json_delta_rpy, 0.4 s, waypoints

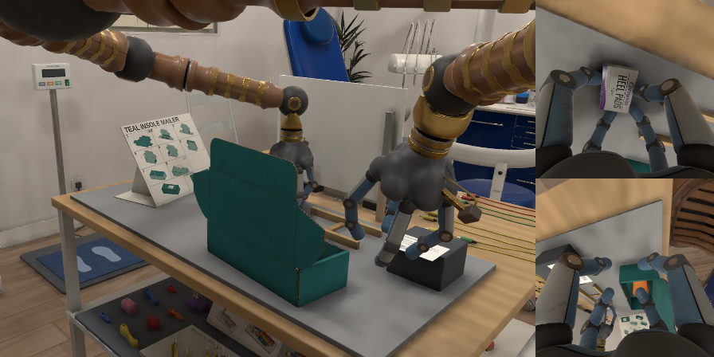R 583 -218 981, 5 34 -94, -60 76 24, 70, tips 0 -45 179, 45 0 179, 0 44 179, -44 0 179. L 802 287 850, 0 0 -100, 96 -29 0, 49, tips 0 32 178, 63 -1 178, -1 -37 177, -26 0 175. Base. Camera -35 -683 1308, 59 75 -29, 79 -61 3

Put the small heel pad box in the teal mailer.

{"right": {"position": {"x": -0.1, "y": -0.3, "z": 0.0}, "thumb": {"thumb_x": 0.0, "thumb_y": -0.1, "thumb_z": 0.0}, "index": {"index_x": 0.4, "index_y": 0.0, "index_z": 0.1}, "middle": {"middle_x": 0.0, "middle_y": 0.1, "middle_z": -0.1}, "ring": {"ring_x": -0.1, "ring_y": 0.0, "ring_z": -0.1}}, "left": {"position": {"x": -0.1, "y": -0.6, "z": 4.7}, "rotation": {"roll": -0.3, "pitch": 0.1, "yaw": 0.0}, "grip": 0.17, "thumb": {"thumb_x": 0.0, "thumb_y": -6.8, "thumb_z": -2.6}, "index": {"index_x": -11.7, "index_y": 0.2, "index_z": -1.6}, "middle": {"middle_x": 1.8, "middle_y": 8.0, "middle_z": -2.0}, "ring": {"ring_x": 2.2, "ring_y": 0.0, "ring_z": -1.0}}}
